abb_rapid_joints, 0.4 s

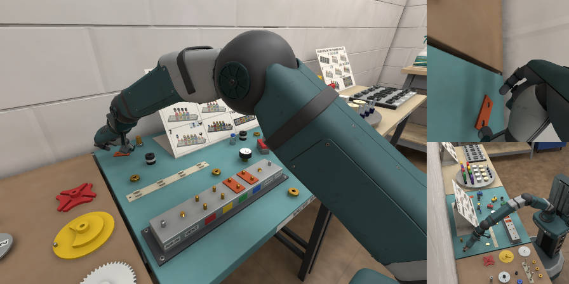R joints 5 46 68 18 -43, 816 -74 23, 27 -43 -86, 88 47 4, 39, tips 15 10 115, 15 84 116, 6 43 74. Torso joints 472. Base. Camera 224 217 360, 51 -72 -47, -82 -57 -2
MoveAbsJ [4.7,45.8,68.2,17.5,-43.0], vmax, fine, tool0;
g_MoveTo 38.7;
Set_thumb [15.2,9.9,114.8];
Set_index [14.8,83.8,116.2];
Set_middle [6.4,43.4,74.2];
Set_torso [472.0];
Set_base [0.0,0.0,0.0];

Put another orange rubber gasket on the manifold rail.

MoveAbsJ [4.5,45.9,68.7,17.2,-47.6], vmax, fine, tool0;
g_MoveTo 39.1;
Set_thumb [15.3,9.8,114.8];
Set_index [14.8,83.7,116.2];
Set_middle [6.5,43.5,73.7];
